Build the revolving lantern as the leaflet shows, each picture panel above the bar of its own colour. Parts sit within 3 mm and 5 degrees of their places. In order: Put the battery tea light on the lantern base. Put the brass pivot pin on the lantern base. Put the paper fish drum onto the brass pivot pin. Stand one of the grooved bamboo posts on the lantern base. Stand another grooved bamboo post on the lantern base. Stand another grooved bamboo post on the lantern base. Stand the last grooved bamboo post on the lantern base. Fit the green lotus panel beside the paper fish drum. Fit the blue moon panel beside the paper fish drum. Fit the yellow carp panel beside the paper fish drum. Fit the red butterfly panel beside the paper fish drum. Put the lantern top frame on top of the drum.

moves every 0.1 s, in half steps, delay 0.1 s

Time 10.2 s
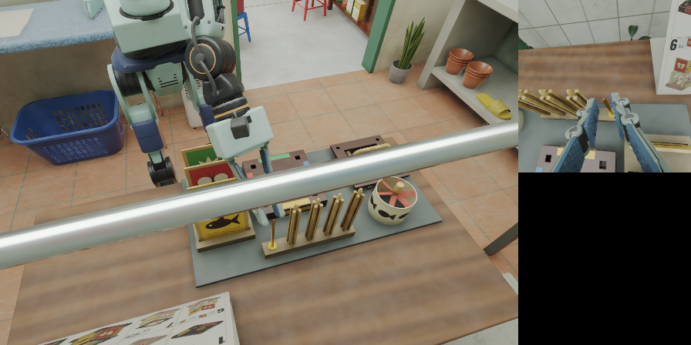C551 R504624325534576444414501449022e464501418

R504528492e521526494
R503516498e513516497
R502506499e507506499
R500502500e503502500
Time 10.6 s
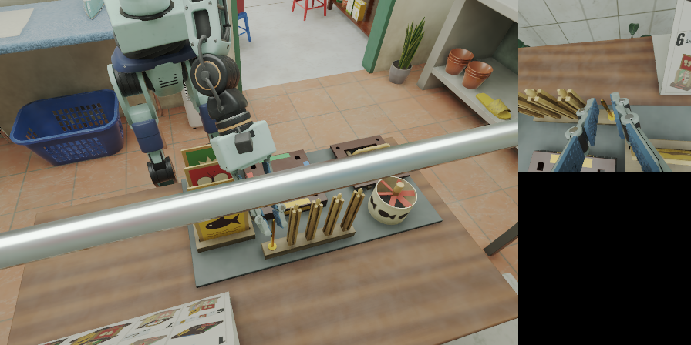C551 R505629324533575443414500449022e468507416

hold
R498502501500500500478
hold
hold
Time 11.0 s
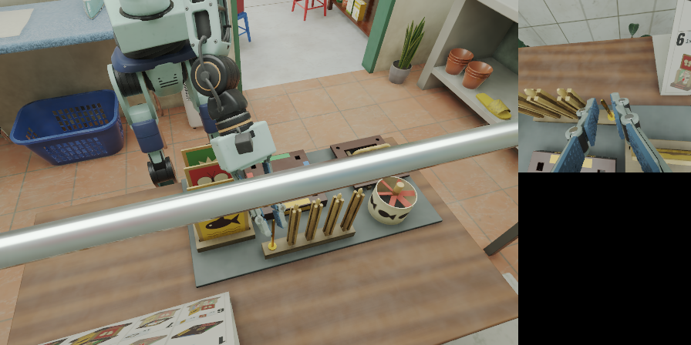C551 R505629324534575443414500449016e468507416

R500500500
hold
hold
hold
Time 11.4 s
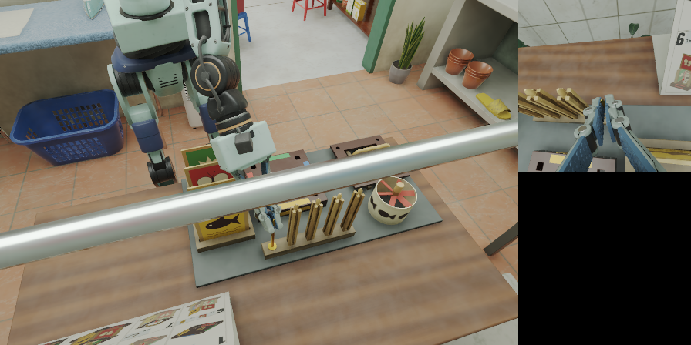C551 R505629324533575443414500449005e468507416

R500488500
R500470500
R500450503500498500500
R502436509500494500500
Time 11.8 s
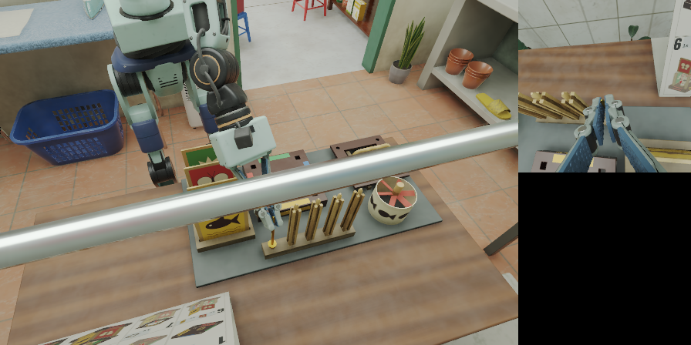C551 R505625324533575443414500449005e467505417

R506436524500492500500
R509444544500490500500
R513462566500488500500
R516478586500488500500e499460551
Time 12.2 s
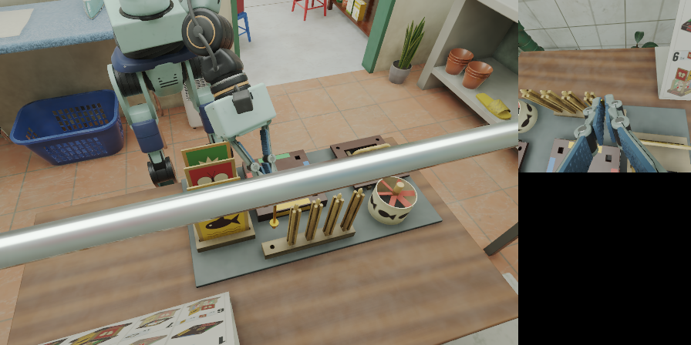C551 R506612331537575445417500444005e459494421

R517494593500488500500e513470553
R518506598502486499500e522478554
R518516595503486500500e527488548
R517526593501486502500e530494542
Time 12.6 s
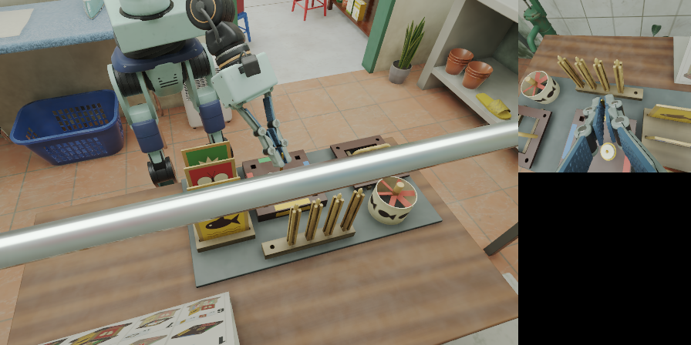C551 R509611351543575449423500436005e461487433

R513532576500488500500
R509538554500492500500
R506536531501494502500
R503528513501496502500
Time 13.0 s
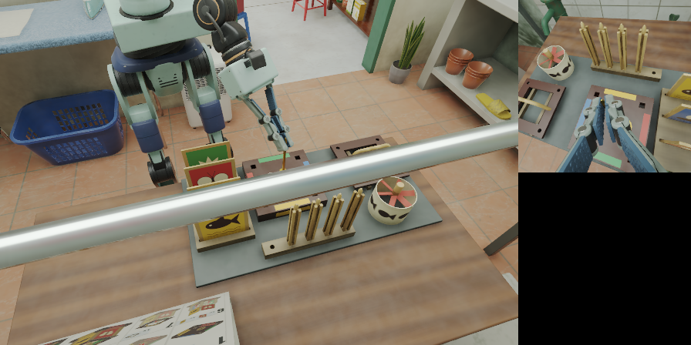C551 R512619367546575453428500430005e470489440

R501516504
hold
R500500500
hold
hold
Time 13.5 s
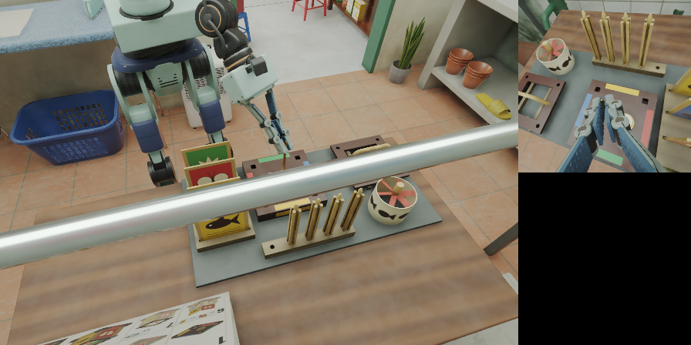C551 R512621367546576454429500430005e471490439

R500502500
R500504500499498498500
R500506500
R498510501
R498512501
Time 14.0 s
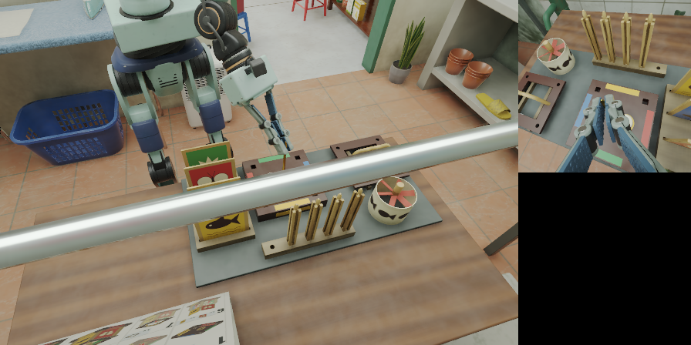C551 R512622367547575454430500429005e472491439

R500512500
R500510500
R500510500
R500512500
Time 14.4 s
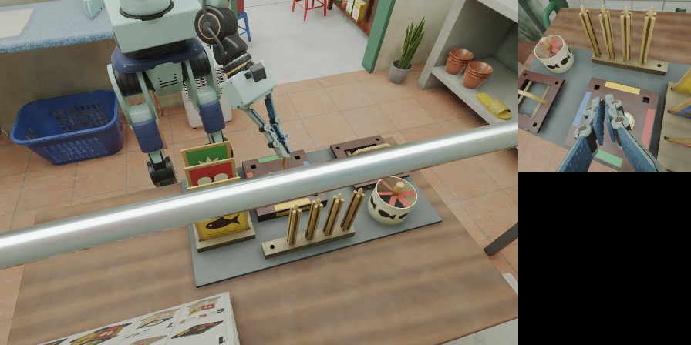C551 R512624367547575454430500429005e474493438

R500512500
R500506500
hold
R500500500
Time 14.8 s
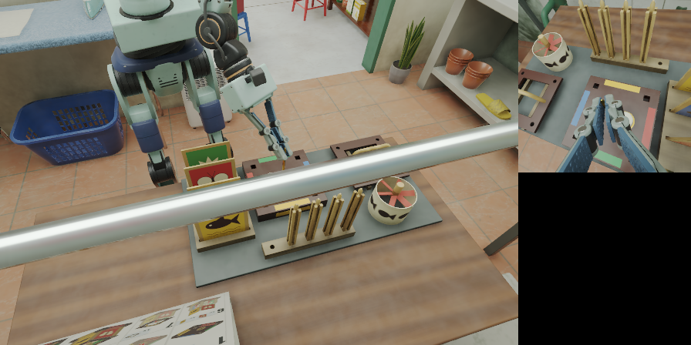C551 R512627367547575454430500429005e475495437

hold
R500500500500500500510
hold
hold
hold
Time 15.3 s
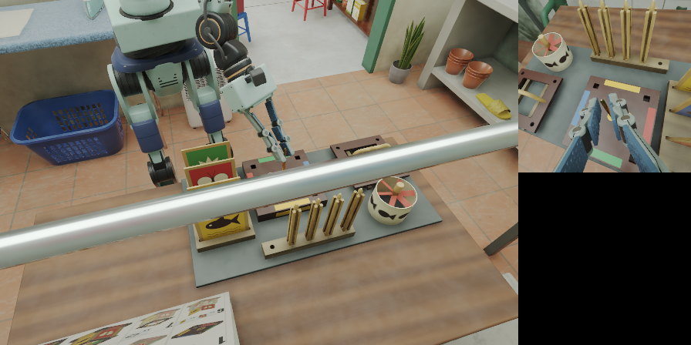C551 R512627367547575454430500429016e475495437

hold
R497488502
R494470505500500500515
R498452507
R506442505
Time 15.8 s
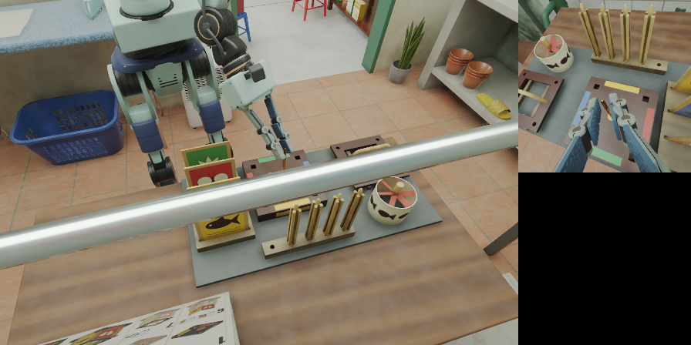C551 R511624368547575454430500429018e473492439

R530446499
R555456493
R579476484499500498500
R596492476
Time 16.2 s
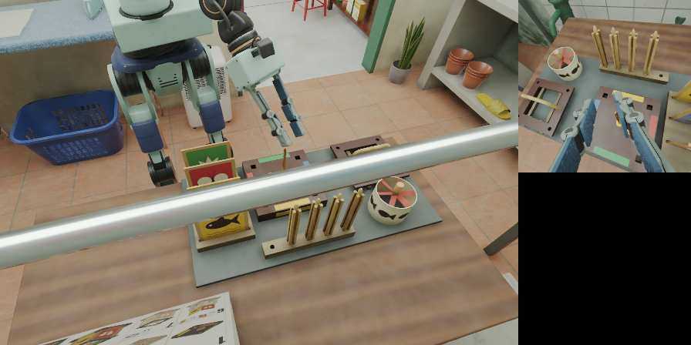C551 R520611367547575453430500429031e468486444

R600508475
R604514475
R603520473499500498500
R602522471498500497500
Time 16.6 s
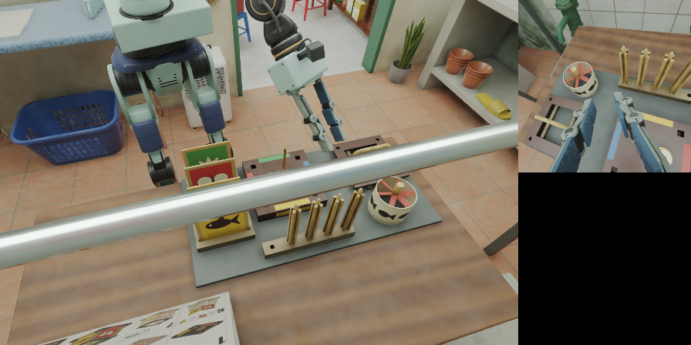C551 R539613362547575453430500429031e474492441

R600526473
R596532473
R580536473
R564538475498500497500
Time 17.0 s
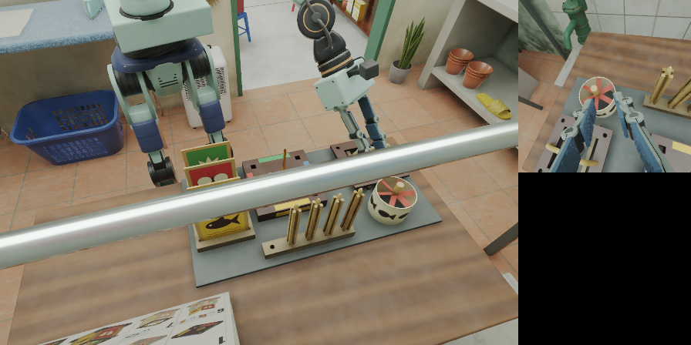C551 R561618357548574453429500429031e484505435

R542534482
R523528490
R508518494
hold
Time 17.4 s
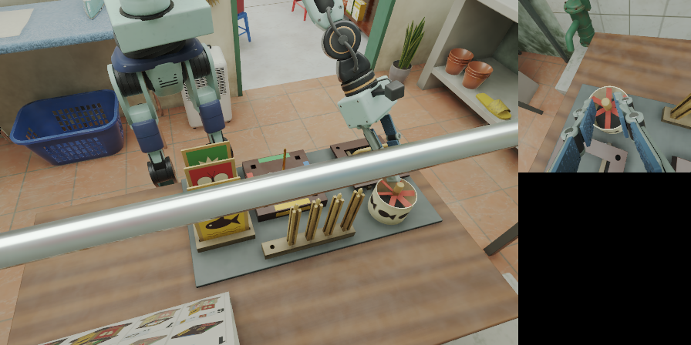C551 R571626353548573452429500429031e489516431

hold
R498500501
hold
R502508499
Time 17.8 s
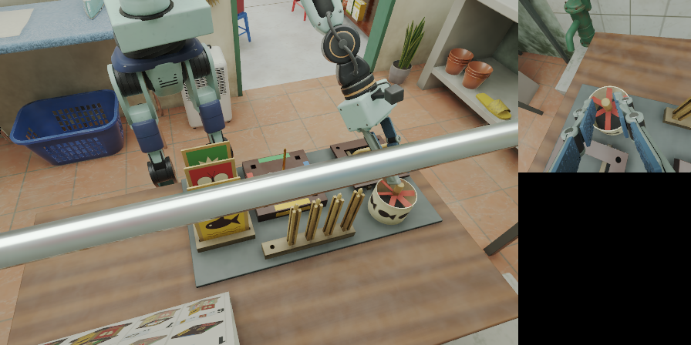C551 R571627353549573452429501429031e489517431

R504518495
R507530492
R510532490
R507528492
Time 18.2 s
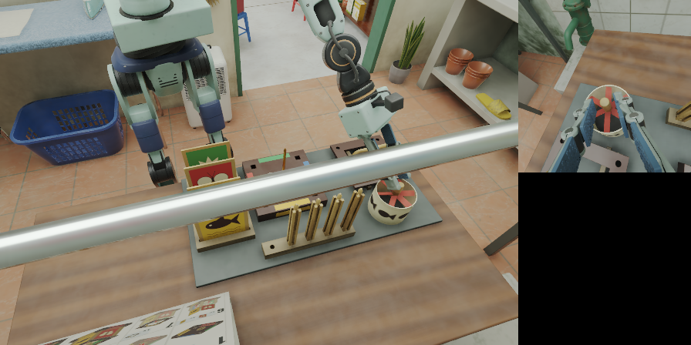C551 R573631351549573452429501429031e491520430

R506516495
R503508498
hold
hold
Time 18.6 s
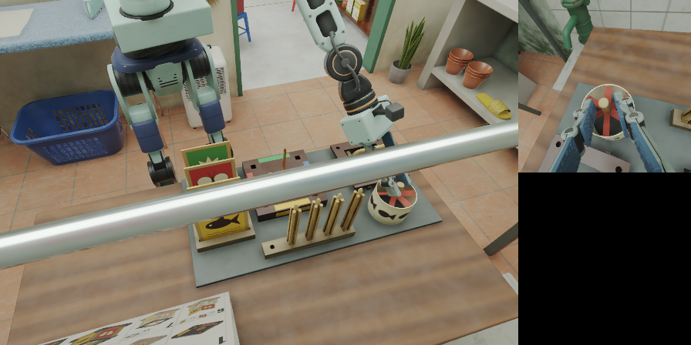C551 R574634350549573452429501429031e492525429

R498500501500500500469
hold
R500500500
hold
hold
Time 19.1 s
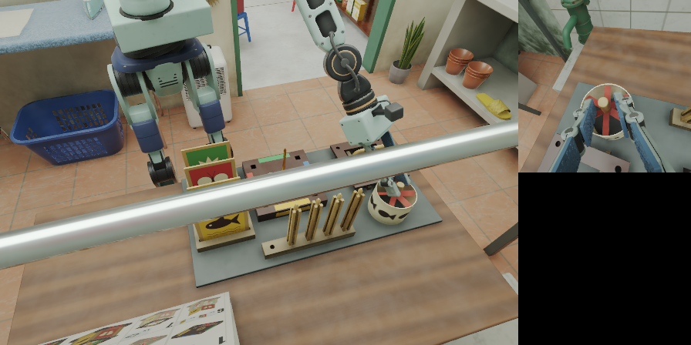C551 R574634350549573452429501429031e492525429

hold
hold
hold
hold
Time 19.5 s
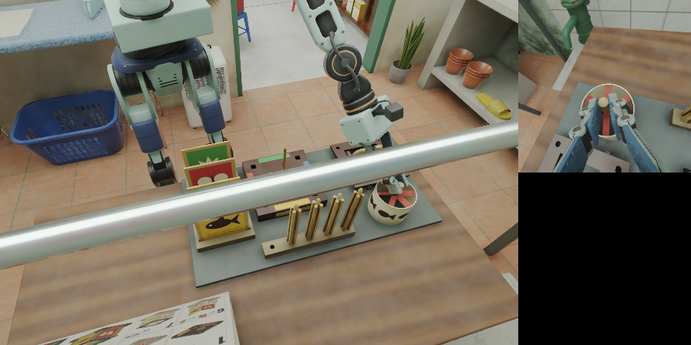C551 R573634350549573452429501429015e492525429

R500486500
R497468500
R479446506500504500500
R454432513501508502500
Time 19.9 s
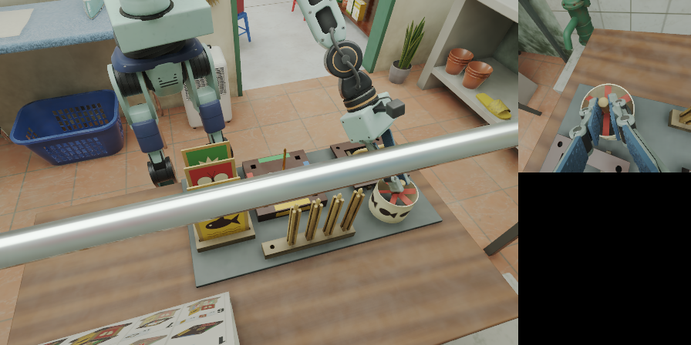C551 R573630350549573452429501429014e490519431

R436426519501510502500
R423428522498510501500
R418432525498510501500
R416434525501512502500
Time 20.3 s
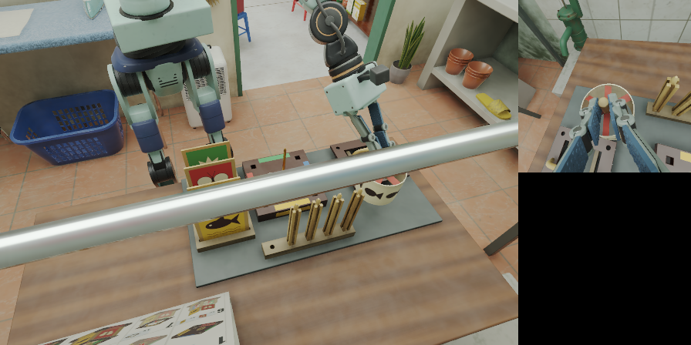C551 R558614355545572448425500434014e484501442

R414438524501512502500
R410440524501510502500
R407442527501512502500
R407444527501512502500
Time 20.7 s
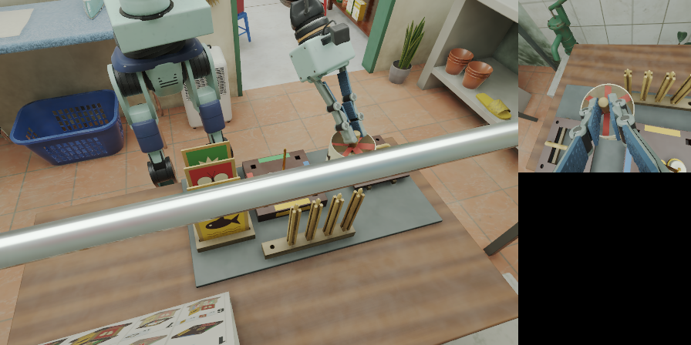C551 R542602359542573445420500440014e476490449

R408454526501510502500
R408464526501510502500
R420486521500510500500e467474536
R438508518498508501500e491490527
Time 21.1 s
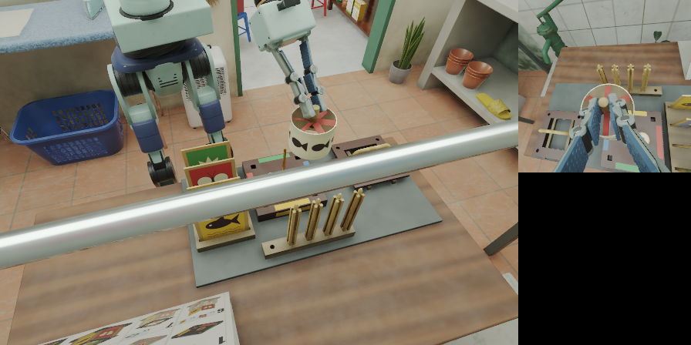C551 R522592365537573443416501446014e464479459

R460536511500506503500e524510514
R481558505501504502500e551530503
R494568499e562540495
R500566500498502501500e561542490
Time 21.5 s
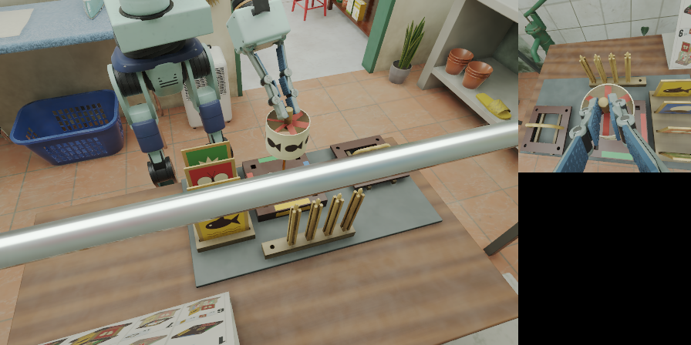C551 R512600368534573441414500450014e471483462

R498552501e547534492
R498538501e532526493
R500520500e515514496
Re504504499
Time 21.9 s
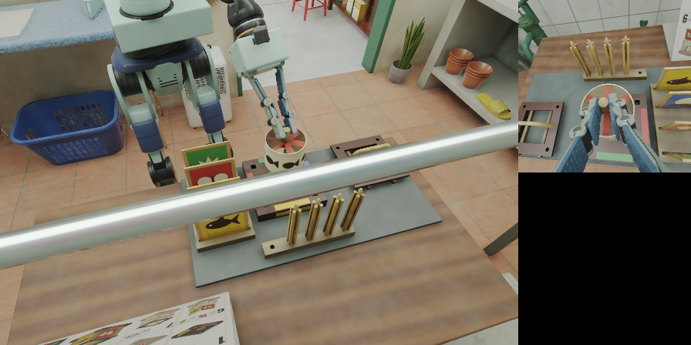C551 R512610368534573440413499450014e478488461

hold
hold
hold
R498504501
R500508503502500499500
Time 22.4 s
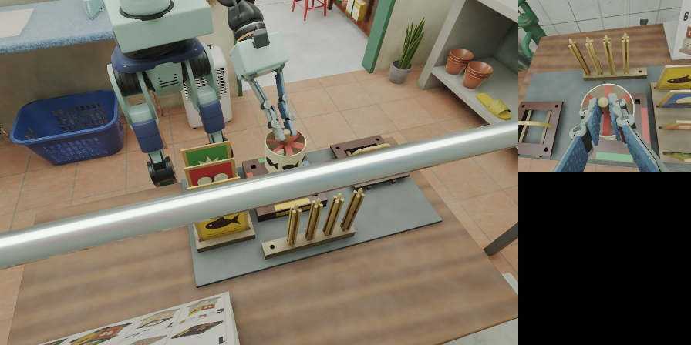C551 R512611368534573440413500450014e479489460

R501510502
R500510500
R500512500
R500512500
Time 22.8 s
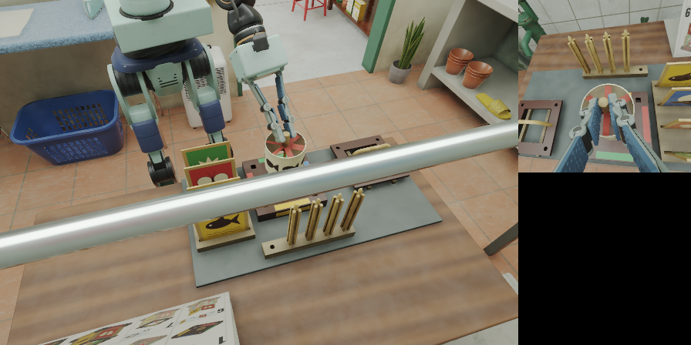C551 R512613368534573441413500450014e480490460

R500510500
R500510500
R500510500
R500510500
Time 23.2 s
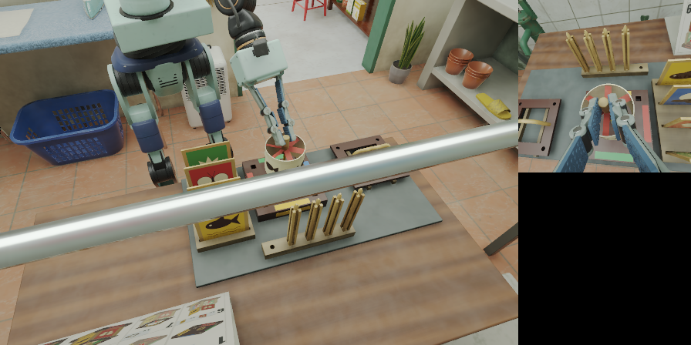C551 R512615368534573441413500450014e482492459

R500510500
R500510500
R500508500
hold
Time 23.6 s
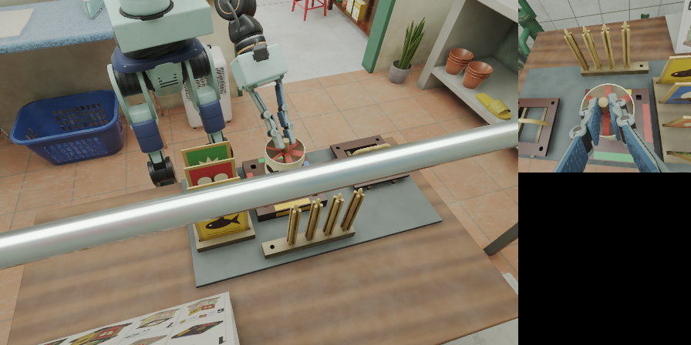C551 R512618368534573441413500450014e484494459

hold
hold
R500500500500500500510
hold
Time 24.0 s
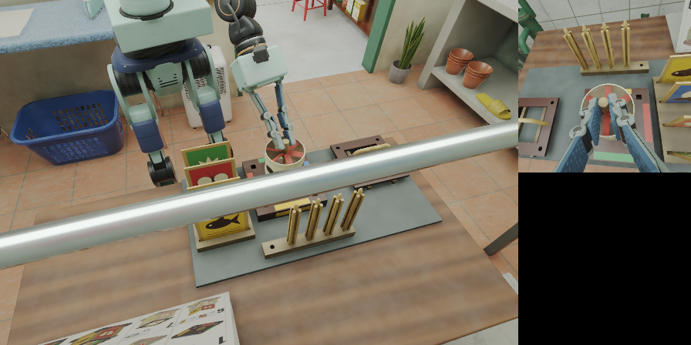C551 R512618368534573441413500450017e484494459

hold
hold
R498490501
R496474505
